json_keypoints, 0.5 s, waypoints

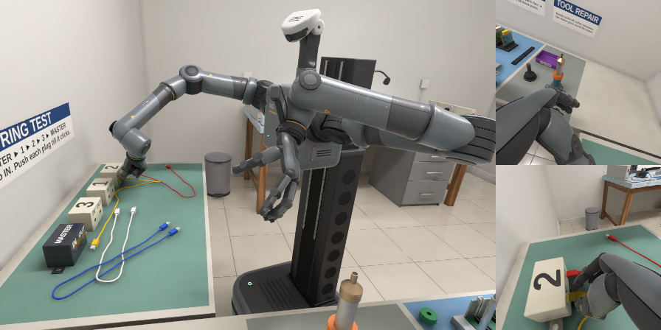R 638 -268 40, 58 -23 -78, -63 -74 -25, 0, tips 8 40 121, 25 60 126, 6 45 63, -14 43 57. L 393 373 251, 77 -12 -62, 18 -90 40, 96, tips 17 13 122, 29 -106 123, 6 -107 125, -18 -107 121. Base. Camera 615 848 506, -38 -85 -36, -92 38 5
{"right": {"points": [568.2, -241.1, 134.0, 643.9, -261.1, 42.5, 631.4, -275.9, 37.6], "thumb": [7.6, 39.7, 121.5], "index": [24.7, 60.3, 126.3], "middle": [5.6, 45.2, 63.4], "ring": [-13.6, 42.9, 56.6]}, "left": {"points": [300.4, 387.5, 325.0, 403.8, 320.6, 274.1, 383.0, 424.7, 227.2], "thumb": [16.9, 12.6, 122.0], "index": [29.1, -106.0, 123.5], "middle": [5.6, -106.9, 124.6], "ring": [-18.0, -107.0, 121.0]}, "base": [0.0, 0.0, 0.000]}

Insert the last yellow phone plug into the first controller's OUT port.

{"right": {"points": [543.5, -197.8, 154.0, 638.9, -200.2, 79.6, 626.2, -227.1, 70.6], "thumb": [15.0, 27.8, 123.6], "index": [25.6, 66.7, 125.0], "middle": [5.6, 45.2, 69.4], "ring": [-13.5, 39.7, 63.9]}, "left": {"points": [298.4, 389.2, 325.0, 401.9, 322.2, 274.2, 381.1, 426.3, 227.2]}}
